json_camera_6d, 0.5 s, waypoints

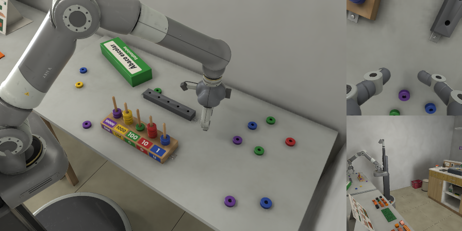R 125 10 1048, 1 68 73, 28 -70 66, 46, tips 0 -36 175, 30 125 157, 0 34 178, -30 125 157. Base. Camera 880, -2 -68 -73
{"arm": {"position": [0.125, 0.010, 1.048], "rotation": [-0.961, -0.196, 0.195, 0.276, -0.702, 0.657], "gripper": 0.046, "thumb": [0.000, -0.036, 0.175], "index": [0.030, 0.125, 0.157], "middle": [0.000, 0.034, 0.178], "ring": [-0.030, 0.125, 0.157]}, "base": [0.000, 0.000, 0.000]}

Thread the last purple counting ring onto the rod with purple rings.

{"arm": {"position": [0.242, 0.062, 1.064], "rotation": [-0.984, -0.118, 0.132, 0.176, -0.724, 0.667], "gripper": 0.047, "thumb": [0.000, -0.036, 0.175], "index": [0.030, 0.125, 0.157], "middle": [0.000, 0.033, 0.177], "ring": [-0.030, 0.125, 0.157]}, "base": [0.000, 0.000, 0.000]}
